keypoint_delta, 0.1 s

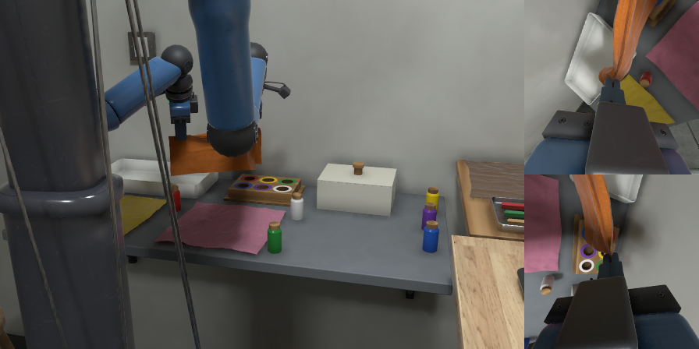R -42 368 1434, -7 91 41, -16 -42 89, 3. L -219 368 1402, -7 91 42, 16 42 -89, 2. Base. Camera 1360, 0 33 95, 100 1 0

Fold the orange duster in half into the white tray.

R505500497497498506499501498 L504499498499498504500502496 B501503506
